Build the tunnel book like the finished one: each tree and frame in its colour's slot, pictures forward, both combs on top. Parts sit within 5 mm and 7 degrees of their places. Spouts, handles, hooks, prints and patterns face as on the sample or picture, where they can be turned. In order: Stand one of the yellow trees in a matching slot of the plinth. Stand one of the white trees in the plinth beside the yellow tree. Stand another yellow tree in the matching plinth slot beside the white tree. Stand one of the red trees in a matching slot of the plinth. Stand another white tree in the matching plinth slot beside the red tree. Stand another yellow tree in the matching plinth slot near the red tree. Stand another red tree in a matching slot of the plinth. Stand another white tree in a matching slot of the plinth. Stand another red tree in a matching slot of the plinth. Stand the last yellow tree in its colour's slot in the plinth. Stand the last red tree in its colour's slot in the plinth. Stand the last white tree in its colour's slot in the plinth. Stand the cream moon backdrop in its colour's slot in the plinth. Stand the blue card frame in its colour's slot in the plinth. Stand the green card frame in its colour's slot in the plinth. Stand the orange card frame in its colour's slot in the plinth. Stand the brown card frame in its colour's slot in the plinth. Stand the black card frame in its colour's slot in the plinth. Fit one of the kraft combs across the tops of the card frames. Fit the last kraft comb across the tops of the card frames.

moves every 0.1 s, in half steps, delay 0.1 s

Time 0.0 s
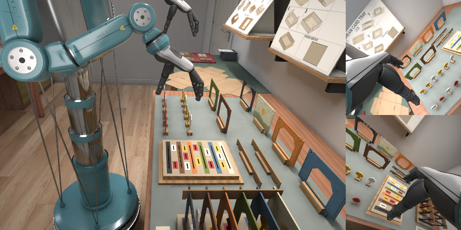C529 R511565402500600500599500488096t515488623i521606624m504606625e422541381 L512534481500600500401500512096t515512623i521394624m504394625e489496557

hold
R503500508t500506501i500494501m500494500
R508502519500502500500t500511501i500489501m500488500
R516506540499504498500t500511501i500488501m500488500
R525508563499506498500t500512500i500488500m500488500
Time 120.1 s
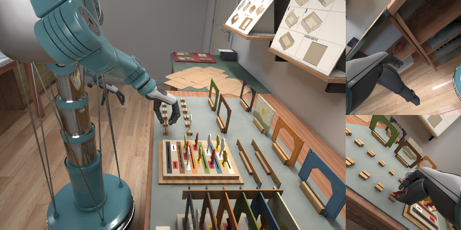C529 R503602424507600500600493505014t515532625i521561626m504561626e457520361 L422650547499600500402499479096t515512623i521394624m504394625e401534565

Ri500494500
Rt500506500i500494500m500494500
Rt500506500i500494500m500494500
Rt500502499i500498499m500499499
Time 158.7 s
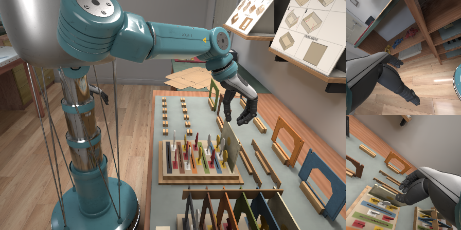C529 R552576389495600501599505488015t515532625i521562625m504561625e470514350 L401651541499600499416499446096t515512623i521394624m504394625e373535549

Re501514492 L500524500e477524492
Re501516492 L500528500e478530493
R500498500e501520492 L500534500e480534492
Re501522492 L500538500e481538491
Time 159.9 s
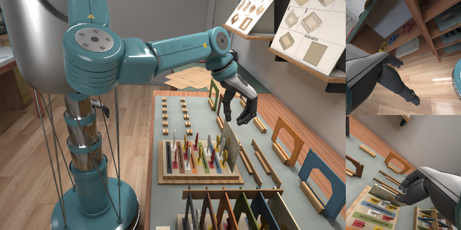C529 R552576389495600501599505488015t515532625i521562625m504561625e471528346 L400674541499600499416499446096t515512623i521394624m504394625e362558544

Re504526499 L500534500e491534491
R500502500e504522499 L500530500e491530491
Re504518499 L500524500e491524491
L500518500e493518490
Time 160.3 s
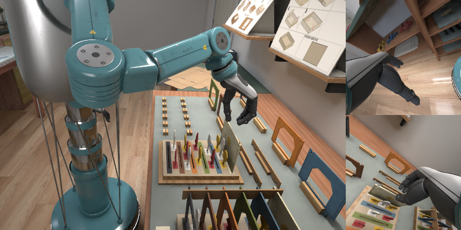C529 R552576389495600501599505488015t515532625i521562625m504561625e472534346 L401681541499600499416499446096t515512623i521394624m504394625e360565542

L500512500e493512490
R500502500 L500508500e493508490
Le495504493
L500500500
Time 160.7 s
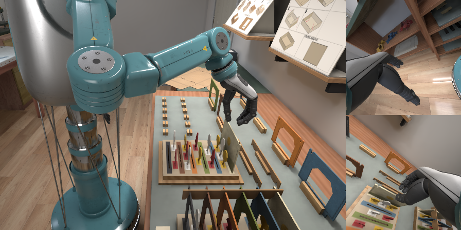C529 R552576389495600501599505488015t515532625i521562625m504561625e473537346 L400684541499600499416499446096t515512623i521394624m504394625e358568540

hold
hold
hold
R511502492
R526502484500498497500
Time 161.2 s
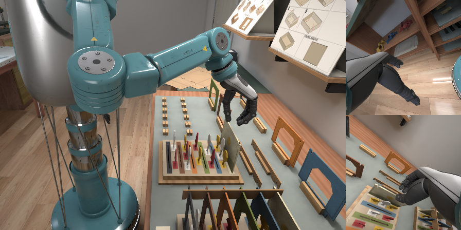C529 R552577389495600501599505488015t515532625i521562625m504561625e473537346 L400684541499600499416499446096t515512623i521394624m504394625e358568540

R547504469500494497500
R565508454499494496500
R580508443498492494500
R587508440500492493500
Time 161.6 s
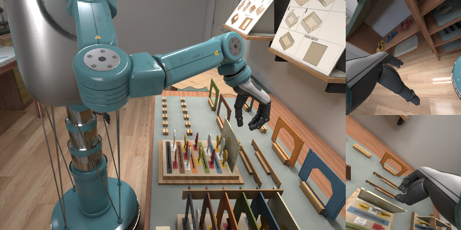C529 R561577382497600501600503491015t515532625i521562625m504561625e476535346 L400684541499600499416499446096t515512623i521394624m504394625e358568540

R589508439500492493500e549466507
R587510440500490493500
R584510442498490494500
R580510448499492496500
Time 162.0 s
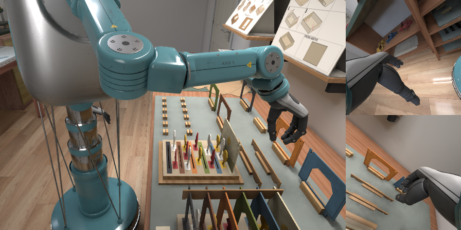C529 R580579370501600501600499498015t515532625i521562625m504561625e486529348 L401684541499600499416499446096t515512623i521394624m504394625e358568540

R570504453499494496500
R557502457498496494500
R549502462498496494500
R542504470499496496500
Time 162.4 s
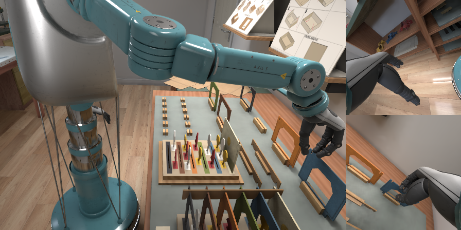C529 R595580359504600501600496503015t515532625i521562625m504561625e498522353 L401684541499600499416499446096t515512623i521394624m504394625e358568540

R534504478
R523502488500498497500
R511500495
hold
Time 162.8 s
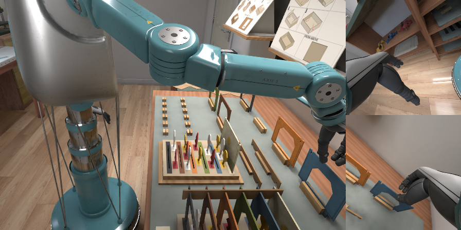C529 R603581354506600501600494505015t515532625i521562625m504561625e505527361 L401684541499600499416499446096t515512623i521394624m504394625e358568540

hold
hold
hold
Re501512504
Re500522510
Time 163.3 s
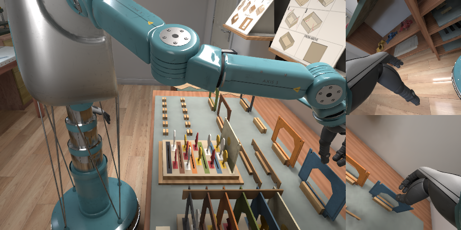C529 R603581354506600501600494505015t515532625i521562625m504561625e506528362 L400684541499600499416499446096t515512623i521394624m504394625e358568540

Re502526513
Re503522515
Re503520515
hold
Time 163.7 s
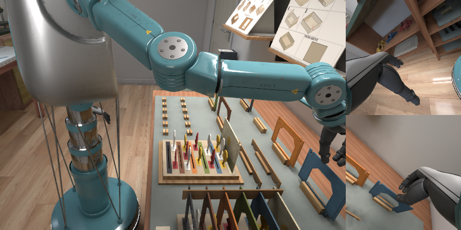C529 R603581354506600501600494505015t515532625i521562625m504561625e506532364 L400684541499600499416499446096t515512623i521394624m504394625e358568540

hold
hold
R500512500497500500500
R502526499
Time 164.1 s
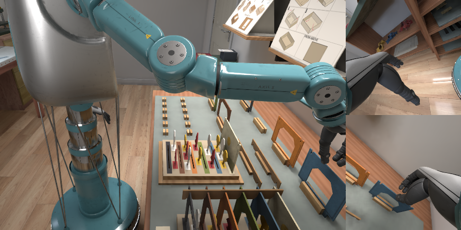C529 R603581354506600501600494505015t515532625i521562625m504561625e506534365 L401684541499600499416499446096t515512623i521394624m504394625e358568540

R500534500
R501530502
R500518500
R500506500
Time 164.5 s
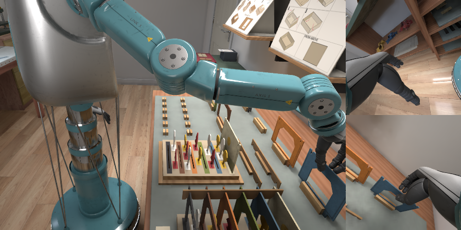C529 R603588354506600500600494505015t515532625i521562625m504561625e507536367 L400684541499600499416499446096t515512623i521394624m504394625e358568540

hold
R500500500t500504500i500497500m500497500
Rt500506500i500495500m500495500
Rm500495500
Rt500506500i500494500m500495500
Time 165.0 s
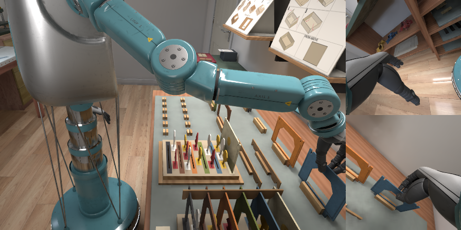C529 R603588354506600500600494505008t515536625i521559626m504558626e507536367 L400684541499600499416499446096t515512623i521394624m504394625e358568540

Rt500505500i500495500m500495500
Rt500505500i500494500m500495500
Rt500503499i500498499m500499499
Rt500504498i500498499m500499499
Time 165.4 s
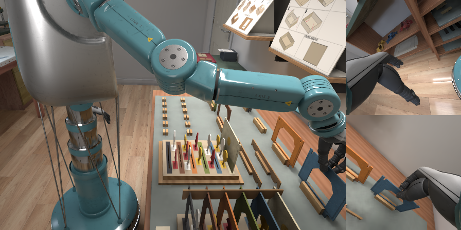C529 R603588354506600500600494505000t515539625i521554626m504554626e507536367 L400684541499600499416499446096t515512623i521394624m504394625e358568540

R500500500
R500494500
R500486500
R500474500
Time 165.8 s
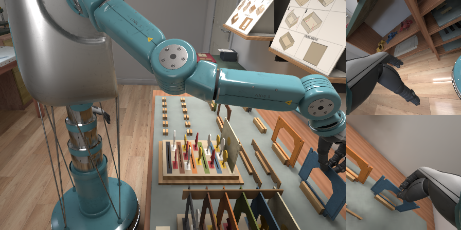C529 R603587354506600500600494505000t515539624i521554626m504554626e507536367 L401684541499600499416499446096t515512623i521394624m504394625e358568540

R500468500
R500472500
R500480500
R500490500
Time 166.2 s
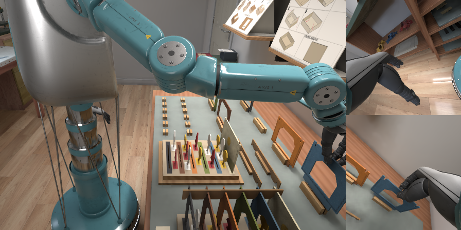C529 R603581354506600500600494505000t515539624i521554626m504554626e506534365 L400684541499600499416499446096t515512623i521394624m504394625e358568540

hold
hold
R500486500
R500468500
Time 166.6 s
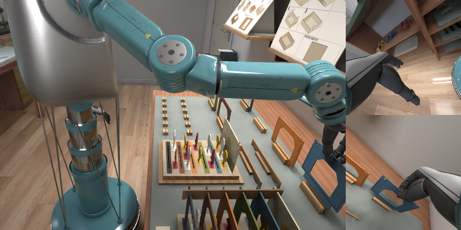C529 R603580354506600500600494505000t515539624i521554626m504554626e506533365 L400684541499600499416499446096t515512623i521394624m504394625e358568540

R500438500
R500416500
R500402500
R500406500
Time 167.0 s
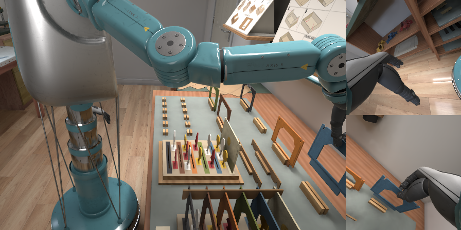C529 R603566354506600500600494505000t515539624i521554626m504554626e506529362 L400684541499600499416499446096t515512623i521394624m504394625e358568540

R500428500
R500456500
R500480500
hold
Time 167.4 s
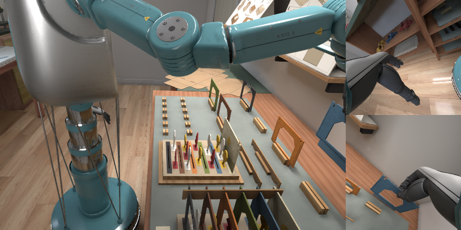C529 R603552354506600500600494505000t515539624i521554626m504554626e507523361 L400684541499600499416499446096t515512623i521394624m504394625e358568540

hold
B500501499
R500500500 B504508494
B511521484
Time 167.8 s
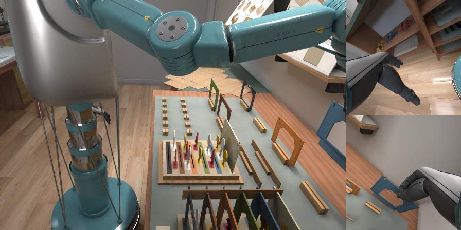C529 R603552353506600500600494505000t515539624i521554626m504554626e507522361 L401684541499600499416499446096t515512623i521394624m504394625e358568540

B518534473
B522543466
B524546464
B523544466
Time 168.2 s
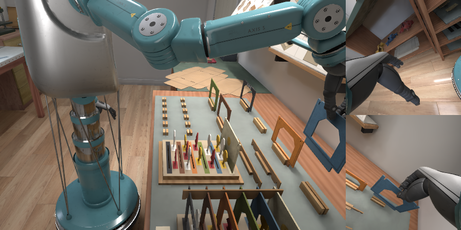C529 R592552356506600499600494496000t515539624i521554626m504554626e499522369 L407684560499600500411499453096t515512623i521394624m504394625e363568559

B519536471
B513525480
B505511492
hold
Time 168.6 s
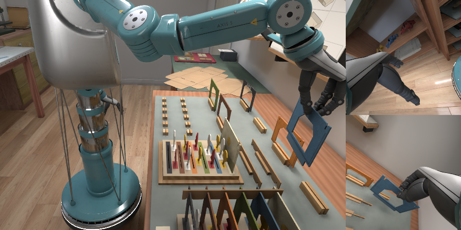C529 R582552359506600499599494489000t515539624i521554626m504554626e489522380 L413684577499600499408499461096t515512623i521394624m504394625e371568581

hold
hold
hold
hold
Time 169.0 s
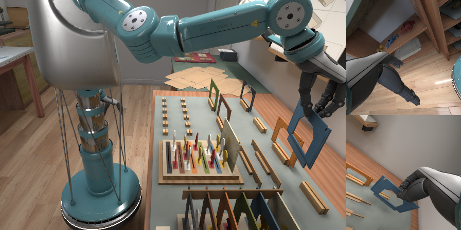C529 R582552358506600499599494489000t515539624i521554626m504554626e489522380 L413684575499600500408499460096t515512623i521394624m504394625e371568581

hold
R492494503500498500500
R483488514499496498500
R468488528497494500500e463520482
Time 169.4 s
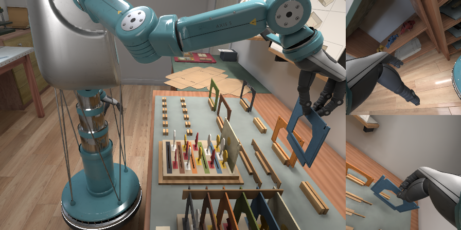C529 R581551358506600499599493490000t515539624i521554626m504554626e488522380 L413684576499600500408499460096t515512623i521394624m504394625e371568581

R452490539497492500500e454538484
R438494547497492500500
R425496556498492501500
R416498562500492500500
